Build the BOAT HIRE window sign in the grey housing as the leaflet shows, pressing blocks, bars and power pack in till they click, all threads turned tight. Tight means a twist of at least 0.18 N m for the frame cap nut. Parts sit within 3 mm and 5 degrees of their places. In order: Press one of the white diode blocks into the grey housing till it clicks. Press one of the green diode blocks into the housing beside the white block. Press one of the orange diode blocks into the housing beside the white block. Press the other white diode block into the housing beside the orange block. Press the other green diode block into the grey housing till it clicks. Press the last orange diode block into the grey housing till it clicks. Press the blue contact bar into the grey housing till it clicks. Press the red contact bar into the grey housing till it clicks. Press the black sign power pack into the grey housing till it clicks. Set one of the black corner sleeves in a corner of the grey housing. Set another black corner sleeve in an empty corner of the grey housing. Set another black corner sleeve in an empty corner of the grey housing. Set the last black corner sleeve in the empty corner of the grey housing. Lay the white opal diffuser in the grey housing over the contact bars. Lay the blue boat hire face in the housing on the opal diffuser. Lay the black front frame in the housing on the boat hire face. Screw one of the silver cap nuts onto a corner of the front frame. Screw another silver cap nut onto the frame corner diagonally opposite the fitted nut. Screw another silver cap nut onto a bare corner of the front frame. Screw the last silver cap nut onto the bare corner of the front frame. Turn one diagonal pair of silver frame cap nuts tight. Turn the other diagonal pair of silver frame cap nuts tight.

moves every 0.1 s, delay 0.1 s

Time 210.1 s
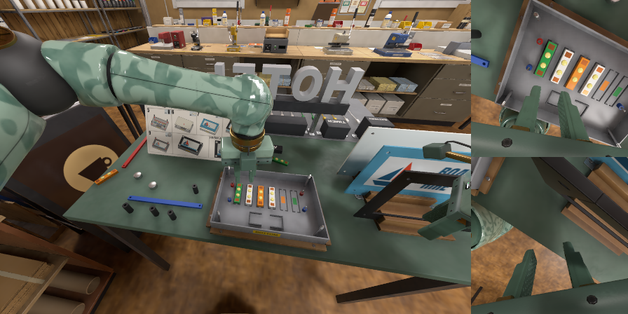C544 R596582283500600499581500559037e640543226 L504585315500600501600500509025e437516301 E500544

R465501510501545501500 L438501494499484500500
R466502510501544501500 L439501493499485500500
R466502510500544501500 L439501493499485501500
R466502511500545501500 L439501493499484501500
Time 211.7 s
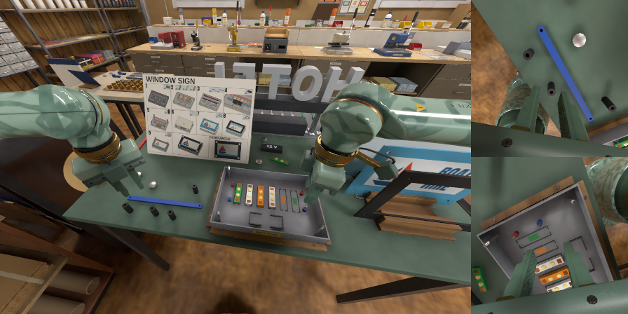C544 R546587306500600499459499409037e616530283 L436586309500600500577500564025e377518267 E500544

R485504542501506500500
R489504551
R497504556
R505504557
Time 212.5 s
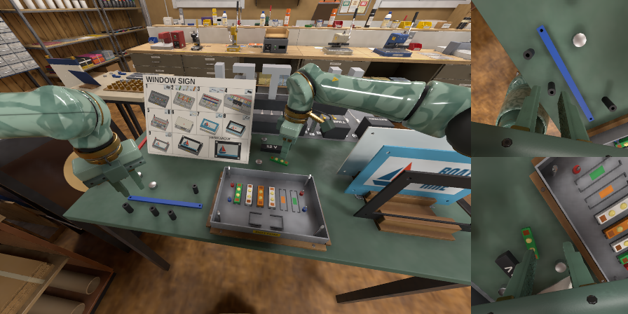C544 R543591350500600499451499413037e595532298 L436587309500600500577500564025e377518267 E500544

R505521523
R503520511
R502513504
R501504501
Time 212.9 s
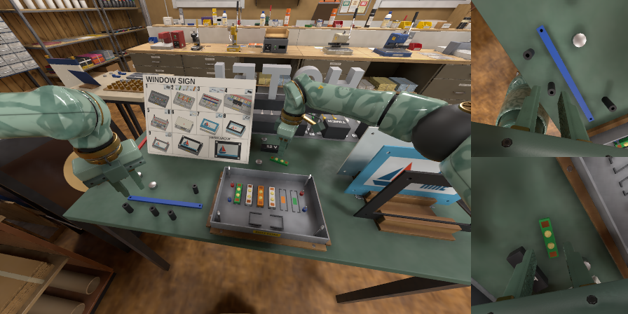C544 R544600359500600500451500413037e587537301 L436587309500600500577500564025e377518267 E500544

hold
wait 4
R500499499
hold
hold
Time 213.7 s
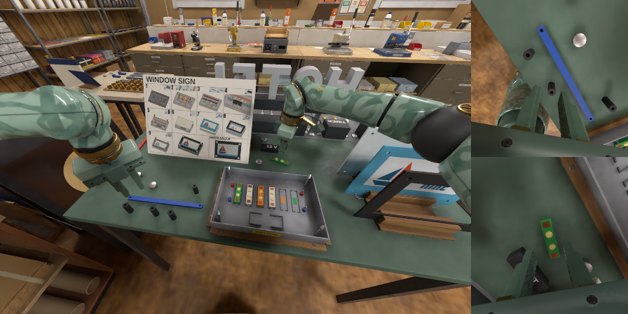C544 R544600359500600500451500413037e588537301 L436587309500600500577500564025e377518267 E500544

R500512500
R499524500
R499528500499499500500
R499524500
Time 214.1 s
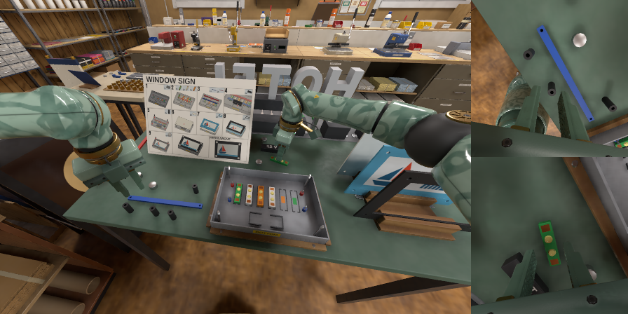C544 R544607359500600500452500413037e587540301 L436587309500600500577500564025e377518267 E500544

R499515500
hold
hold
R500499499501500500463
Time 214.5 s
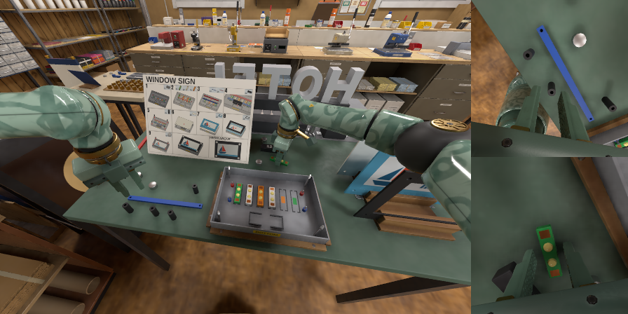C544 R544612359500600499452499412037e585544302 L436587309500600500577500564025e377518267 E500544

hold
hold
hold
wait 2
R500485500
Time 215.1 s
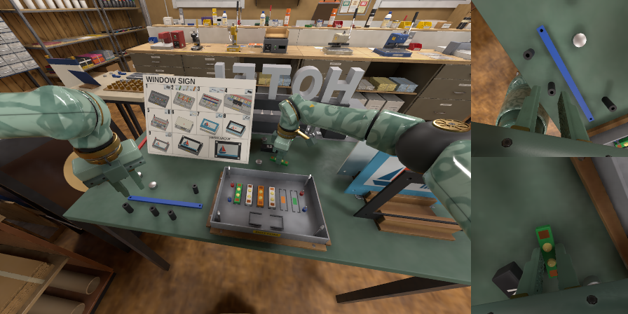C544 R544612359500600500452500412017e586544301 L436587309500600500577500564025e377518267 E500544

R500469499
R501460495
R501460490499497500500
R502469485499485500500
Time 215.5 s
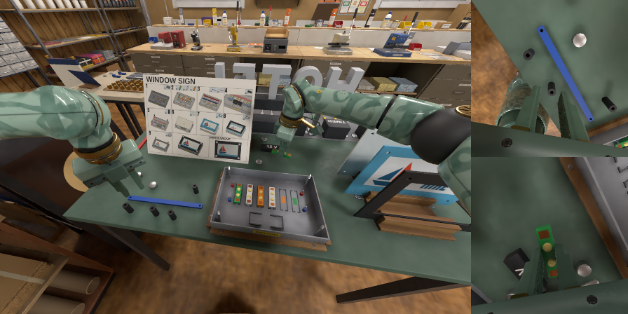C544 R544599358500600500453500412017e588538301 L436587309500600500577500564025e377518267 E500544

R502480480500471500500
R503490474500463500500
R503495469500458500500
R503498466499457500500
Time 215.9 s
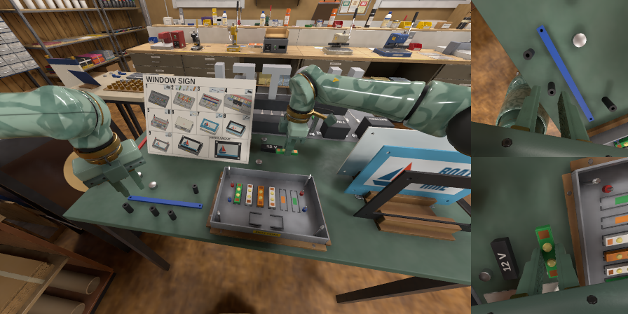C544 R545592348500600500496500400017e595531297 L436587309500600500577500564025e377518267 E500544

R504500465499457500500
R504500465500456500500
R503500465500456500500
R503500466500457500500
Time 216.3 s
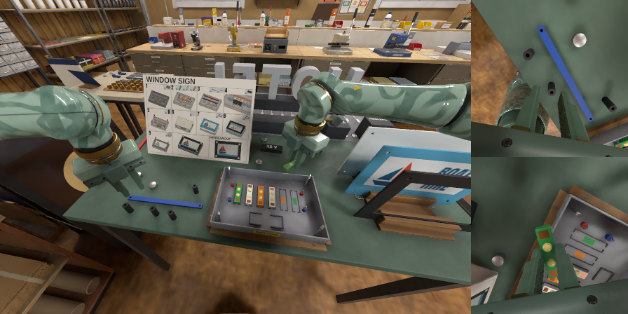C544 R547591333500600500558500419017e604529292 L436587309500600500577500564025e377518267 E500544

R503501467499457500500e514492488
R503505470499457499500
R502511475500459500500
R502520481500474500500
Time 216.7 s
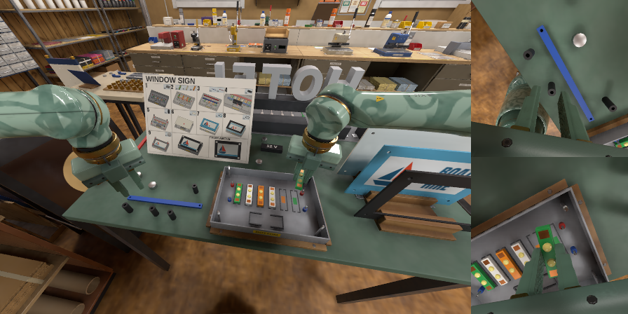C544 R548593320500600500596500471017e610525286 L436586308500600500577500564025e377518267 E500544

R502528485
R501529492500499500500
R500525498
R500514499
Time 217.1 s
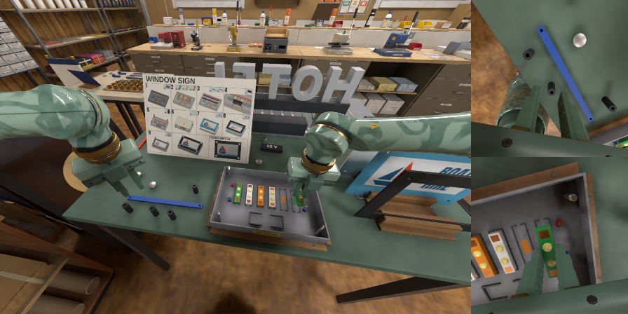C544 R549604314500600500599500486017e613530286 L436586308500600500577500564025e377518267 E500544

hold
hold
R500499500
hold
hold
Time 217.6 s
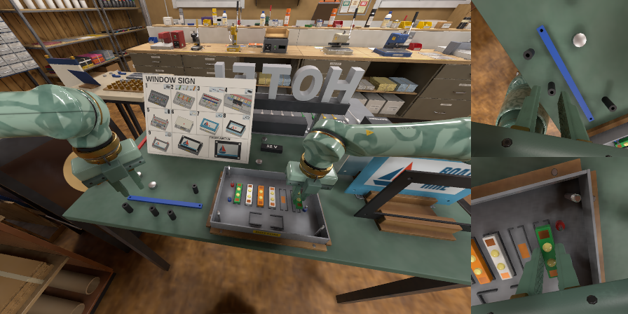C544 R548607315500600500599500485017e612533286 L436586308500600500577500564025e377518267 E500544

hold
R499505500499499500500
R498511500
R498512500
R499509500
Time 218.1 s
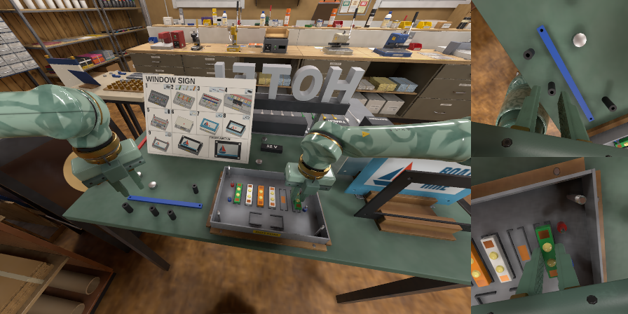C544 R548609315500600499599500486017e612534287 L436586308500600500577500564025e377518267 E500544

R500508500
R500511499
R500512499
hold
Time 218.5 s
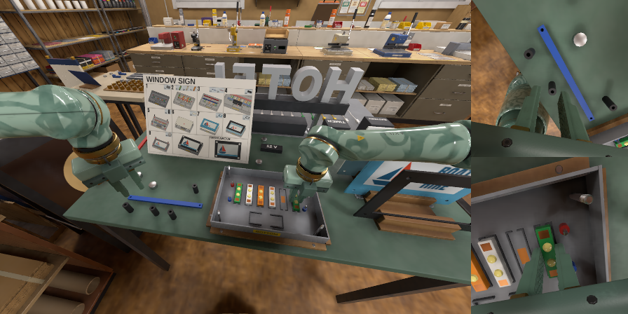C544 R548611315500600500599500486017e611535288 L436586309500600500577500564025e377518268 E500544

hold
R500506500
R500502500500500500510
R500501500500500500508
hold
